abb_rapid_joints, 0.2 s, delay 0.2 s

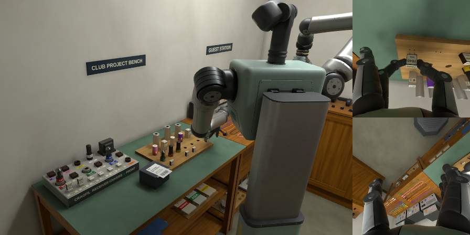R joints -9 137 24 121 -69 44 54, 416 -340 500, 0 0 -100, 0 100 0, 126, tips 0 -75 145, 23 74 147, 0 74 147, -23 74 147. L joints 34 -2 -47 61 16 -84 -22, 648 51 63, 32 27 -91, -66 75 -1, 16, tips 0 19 143, 23 -89 140, 0 -16 145, -23 -85 142. Torso joints 871. Base. Camera -843 501 845, 91 -14 -38, -14 -99 4
T_ROB_R: MoveAbsJ [-8.7,137.4,23.7,120.9,-68.7,43.7,53.7], vmax, fine, tool0;
T_ROB_R: g_MoveTo 126.1;
T_ROB_R: Set_thumb [0.0,-75.3,145.1];
T_ROB_R: Set_index [23.0,73.6,146.7];
T_ROB_R: Set_middle [0.0,73.6,146.7];
T_ROB_R: Set_ring [-23.0,73.6,146.7];
T_ROB_L: MoveAbsJ [34.1,-2.1,-47.4,61.4,16.5,-83.8,-21.8], vmax, fine, tool0;
T_ROB_L: g_MoveTo 16.4;
T_ROB_L: Set_thumb [0.0,18.5,143.0];
T_ROB_L: Set_index [23.0,-88.6,140.2];
T_ROB_L: Set_middle [0.0,-15.6,144.9];
T_ROB_L: Set_ring [-23.0,-85.4,142.2];
Set_torso [870.9];
Set_base [0.0,0.0,0.0];

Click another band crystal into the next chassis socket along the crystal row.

T_ROB_R: MoveAbsJ [-8.6,137.4,23.8,121.0,-68.7,43.7,53.8], vmax, fine, tool0;
T_ROB_L: MoveAbsJ [32.5,4.3,-46.1,76.0,16.5,-93.0,-24.1], vmax, fine, tool0;
T_ROB_L: g_MoveTo 1.9;
T_ROB_L: Set_thumb [0.0,-16.8,121.2];
T_ROB_L: Set_middle [0.0,33.4,106.1];
T_ROB_L: Set_ring [-23.0,-88.9,140.6];
Set_base [0.0,0.1,0.0];
